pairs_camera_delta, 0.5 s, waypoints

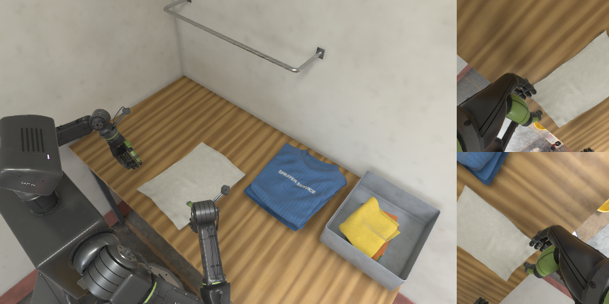R -126 206 1117, -58 -19 80, 45 74 50, 40, tips 15 20 124, 21 74 126, 4 75 126, -13 75 122, -28 77 110. L -364 39 1264, 67 74 2, 28 -23 -93, 40, tips 15 -20 124, 21 -74 126, 4 -74 126, -13 -75 122, -28 -77 109. Base. Camera 1924, 0 -65 -76

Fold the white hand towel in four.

R: position x=+0 y=+0 z=+1 rotation rx=-0.1 ry=+0.0 rz=+0.0 grip=+1 thumb thumb_x=-1 thumb_y=+0 thumb_z=+0 index index_x=+0 index_y=+0 index_z=+0 middle middle_x=+0 middle_y=+0 middle_z=+0 ring ring_x=+0 ring_y=-1 ring_z=+0 little little_x=+0 little_y=+0 little_z=+0 | L: position x=+0 y=-2 z=+1 rotation rx=-0.1 ry=+0.0 rz=+0.1 grip=-1 thumb thumb_x=-1 thumb_y=+0 thumb_z=+0 index index_x=+0 index_y=+1 index_z=+0 middle middle_x=+0 middle_y=+1 middle_z=+0 ring ring_x=+0 ring_y=+1 ring_z=+0 little little_x=+0 little_y=+0 little_z=+0 | base forward=+23 left=+21 turn_left=-13.1
